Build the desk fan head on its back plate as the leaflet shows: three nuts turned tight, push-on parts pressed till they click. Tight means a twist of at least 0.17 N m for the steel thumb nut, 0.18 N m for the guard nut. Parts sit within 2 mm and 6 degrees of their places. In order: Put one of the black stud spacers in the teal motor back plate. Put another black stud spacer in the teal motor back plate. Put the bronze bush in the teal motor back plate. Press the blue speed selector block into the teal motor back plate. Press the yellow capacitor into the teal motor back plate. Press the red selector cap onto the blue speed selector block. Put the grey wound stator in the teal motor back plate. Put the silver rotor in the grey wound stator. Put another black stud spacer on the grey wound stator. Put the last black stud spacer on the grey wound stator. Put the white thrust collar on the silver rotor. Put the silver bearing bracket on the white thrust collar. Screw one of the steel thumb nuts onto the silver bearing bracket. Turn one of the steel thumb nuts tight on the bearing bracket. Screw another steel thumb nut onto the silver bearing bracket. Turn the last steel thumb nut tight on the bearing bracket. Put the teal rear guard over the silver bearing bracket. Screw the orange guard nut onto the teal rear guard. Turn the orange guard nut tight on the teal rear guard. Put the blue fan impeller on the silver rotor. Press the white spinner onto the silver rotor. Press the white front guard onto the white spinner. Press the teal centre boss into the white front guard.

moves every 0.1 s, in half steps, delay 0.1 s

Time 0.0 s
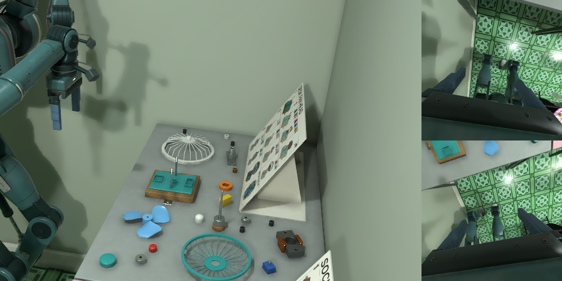C527 R416657567499600500483500401110e383628505 L396662640500600499484499401110e377559693

hold
R511500499499498494500
R525498497498494486500e492478494
R541496496497490478500e489468491
R554492496496488472500e491466496
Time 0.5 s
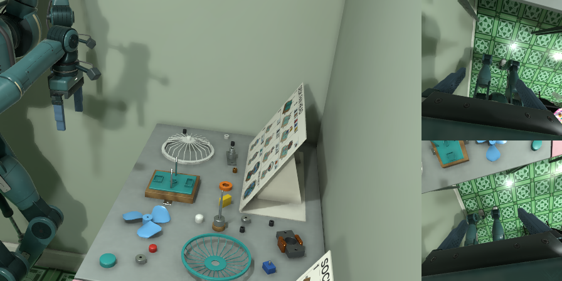C527 R421656566508600499487500401110e382624505 L396662640500600499483499401110e377559693

R561490496496486469500e496480499
R563486500497486468500e497492498
R560482503498486466500e497496498
R558480507498486466500
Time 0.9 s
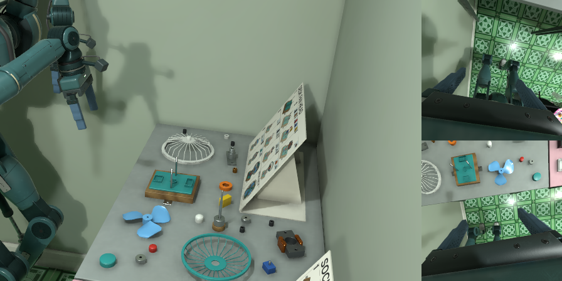C527 R434654566531595499497499400110e381621504 L397662640500600499484499401110e377559693

R550480508500488470500
R538482509501492478500
R522490504501494486500
R508496503
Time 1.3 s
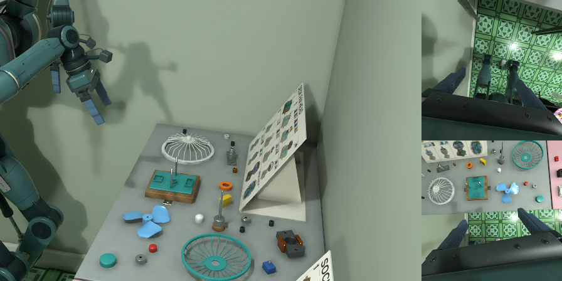C527 R442650567546589501504500400110e381622504 L396662640500600499484499401110e377559693

hold
hold
R502500501
R500494500 L500494500
R500480500e500482500 L500480500e499482502
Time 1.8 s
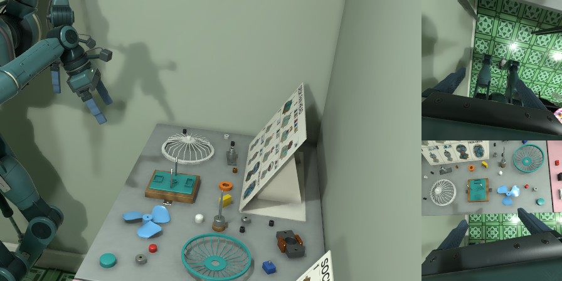C527 R442650568547588502504500400110e381622504 L396662640500600499484499401110e377559694

R500462500e500464500 L500464500e500464500
R500452500e502454501 L500452500e499454502
R500450500e502452501 L500448500e498456506
R500452500e500454500 L500452500e498458503
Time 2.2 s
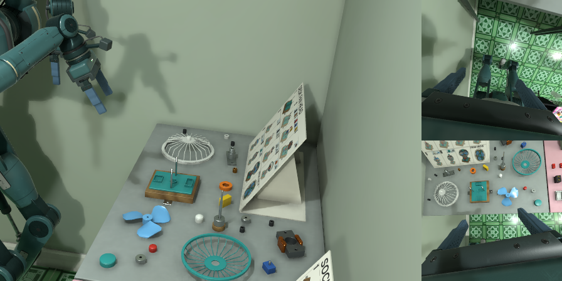C527 R442641568547588502504500400110e381613505 L396653640500600499484499401110e376551695

R500464500e500460500 L500464500e502458494
R500482500e498476499 Le506468489
L500496500
hold
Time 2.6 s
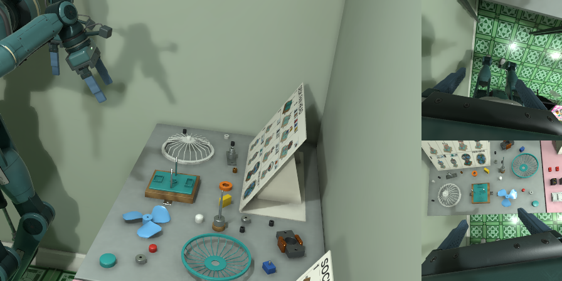C527 R442636568547588501504500400110e381607504 L396648640500600499483499401110e377545694

R500500500
hold
hold
B502498501
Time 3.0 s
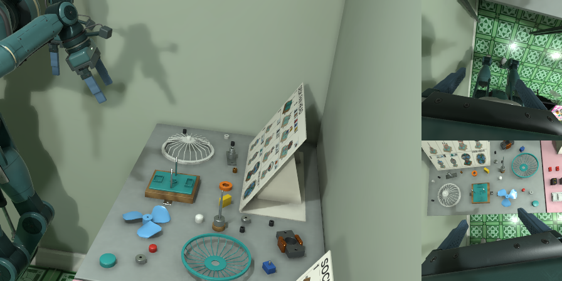C527 R442636568547588502504500400110e381607504 L396648640500600499484499401110e377545694

B506494504
L501500498 B511490507
B516485510
B521480513
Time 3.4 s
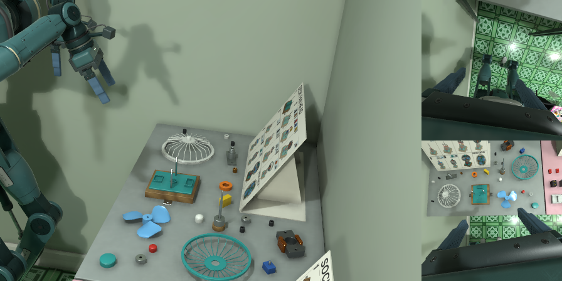C527 R445636566547588502505500400110e384607502 L399648638500600499485499401110e378545692

B525476516
B529473519
B532470521
B535467523
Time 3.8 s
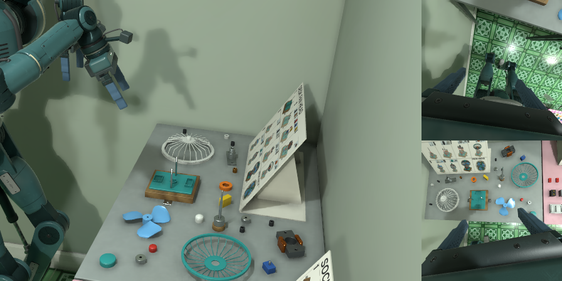C527 R459636559547588505511500401110e403607491 L408648628500600499491499400110e385545680

B538465524
B540463525
B540463526
B541462527
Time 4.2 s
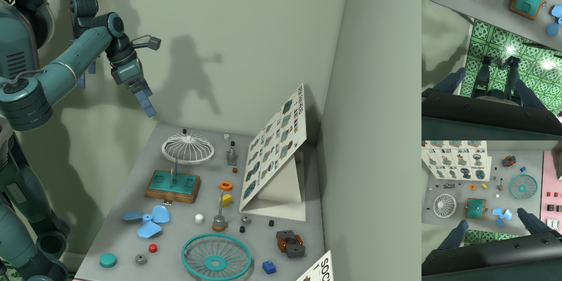C527 R475636552546588508517500402110e420607482 L420648617500600499497499400110e392545670

B540463526
B539463525
B538465524
B535468523
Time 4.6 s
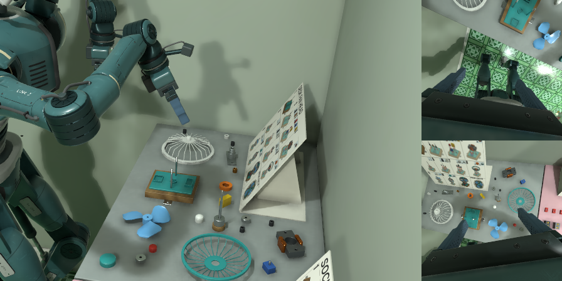C527 R494636545545588511525500403110e445607472 L434648606500600499505499400110e402545656

B532470521
B529473519
B525476516
B521480514
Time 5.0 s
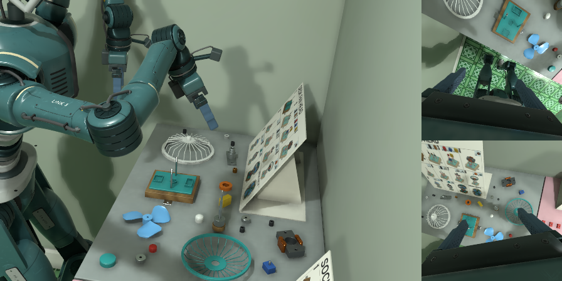C527 R509636541545588514531500405110e465607464 L446648598500600500511499401110e412545646

B516485510
B511490507
B505495504
hold
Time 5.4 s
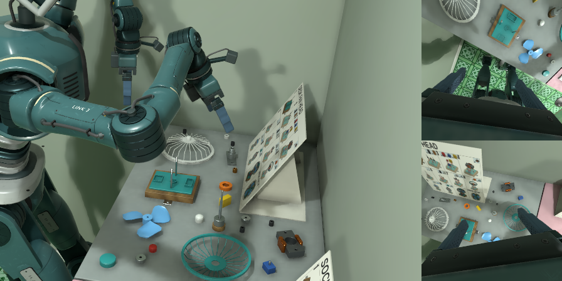C527 R517636539544588515533500406110e477607461 L452648595500600500513500401110e417545640

hold
hold
hold
hold
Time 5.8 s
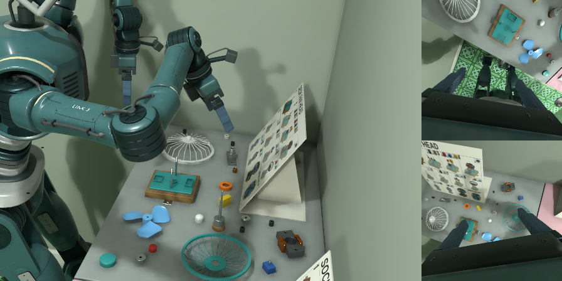C527 R516636540544588515533500406110e477607461 L452648595500600499513499401110e417545641

hold
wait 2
L502500497500504500500
L506498492500508500500e516508509
L511498489500514500500e525514517
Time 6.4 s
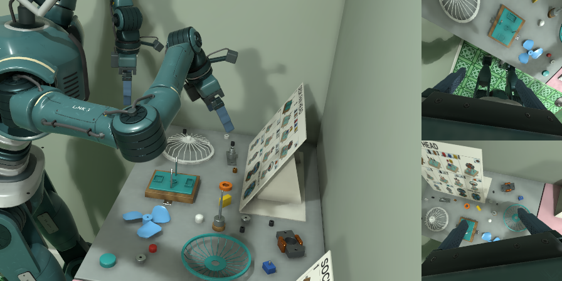C527 R517636539544588515533500406110e477607461 L452648595501600499513499401110e417545640

L517496485498520499500e533522523
L520496480498526499500e541528529
L529492475495528496500e550536533
L538490474495528494500e552544537
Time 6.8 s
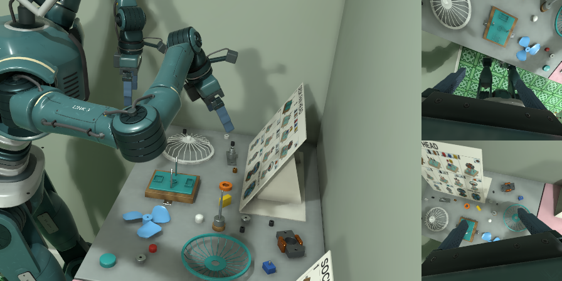C527 R517636539544588515533500406110e477607461 L456647591501600499496499400110e427551647

L549484475494528491500e554554541
L560480478493526487500e554564544
L569478482491522486500e552572547
L576476493491514483500e548578549
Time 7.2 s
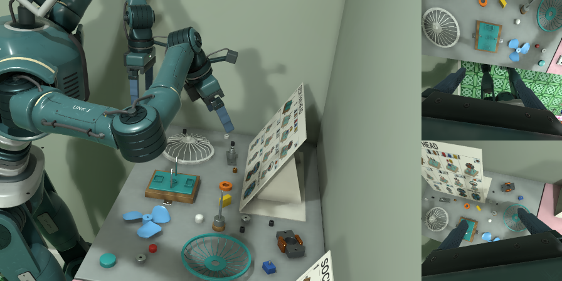C527 R517636539544588515533500406110e477607461 L467643586508599493476495403110e438564656

L586474506490508480500e541584549
L593474521491500478500e532588547
L594478539495492481500e522590547
L592482558496486482500e514588541
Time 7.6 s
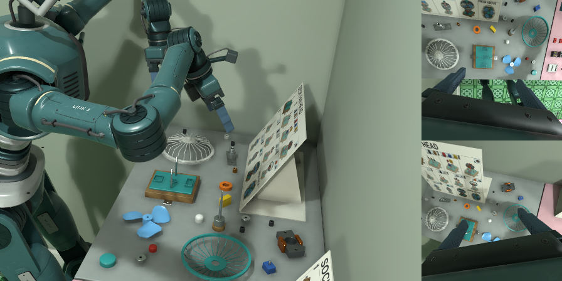C527 R517636539544588515533500406110e477607461 L485637588522597486471493405110e445582666

L587490574498480483500e505584539
L580498589501474486500e498580536
L569504598503472490500e493576532
L555510603503472492500e487564527
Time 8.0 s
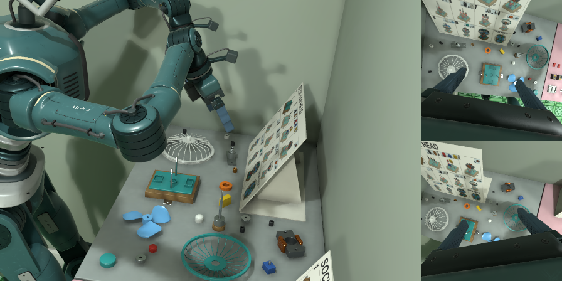C527 R517636539544588515533500406110e477607461 L501635602533594489483494402110e446595672

L543514601506472495500e483554525
L531516592507474498500e487546517
L520514579506476499500e485538516
L513512563504482501500e490530510
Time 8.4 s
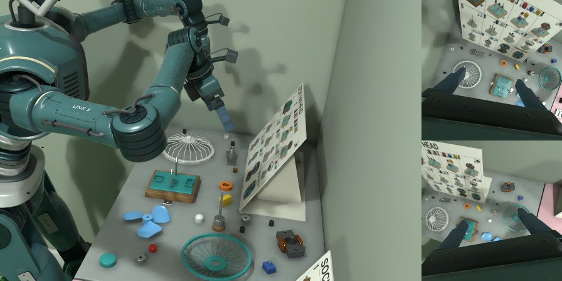C527 R517636539544588515533500406110e477607461 L512638625537593500505498400110e442610678

L508508546504488501500e492518507
L502506524503494500500
hold
hold
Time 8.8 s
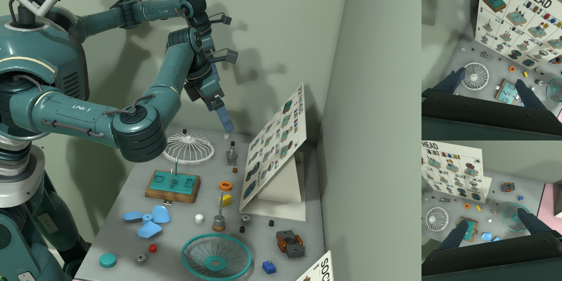C527 R517636539544588515533500406110e477607461 L513639633537593505512500401110e441612679

hold
R507526500499500504460
R516554502497500508460
R523580503496500512460
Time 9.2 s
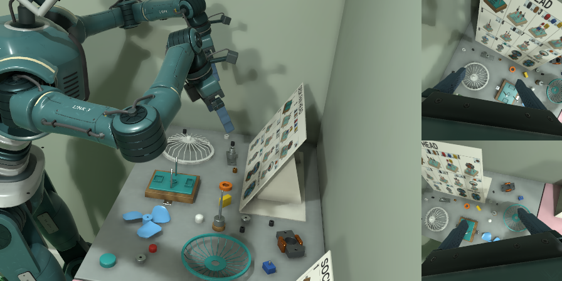C527 R517637539543589515533500406106e477608461 L513639633537593505513500401110e440612679

R528592503495500514460
R529600502495500514460
R530600503495500514460
R530602503495500514460
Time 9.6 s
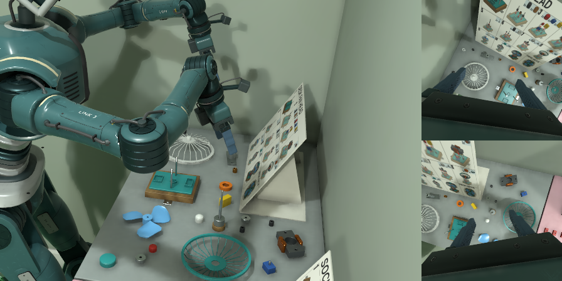C527 R523659540533594511533499406065e480618465 L513639633537593505513500401110e440612679

R529600505495500514468
R529600502495500514500
R529600502495500514500
R528598503495500514500
